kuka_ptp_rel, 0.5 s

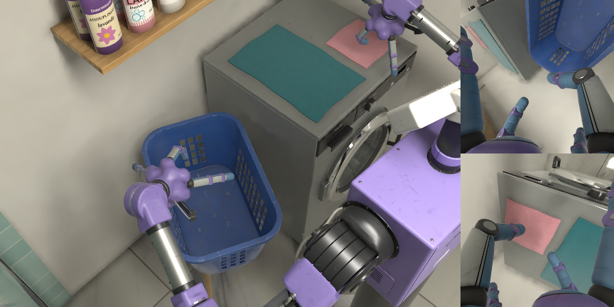R joints 14 54 101 78 -119 -19, 578 -598 989, 28 -28 -92, 45 88 -13, 69, tips 0 -45 179, 146 0 157, 0 44 179, -146 0 157. L joints 7 40 110 103 -87 -9, 592 253 1001, 42 -66 -62, -44 46 -78, 59, tips 0 39 179, 144 0 160, 0 -39 179, -144 0 160. Camera -157 644 2226, 47 -35 -81, -65 -76 -5

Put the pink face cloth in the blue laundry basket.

R: PTP_REL {A1 8.24, A2 -6.54, A3 -11.53, A4 2.11, A5 -6.71, A6 -3.42}
R: GRIP(69.6)
L: PTP_REL {A1 -3.04, A2 5.28, A3 -1.65, A4 6.94, A5 6.29, A6 -14.88}
L: GRIP(59.1)
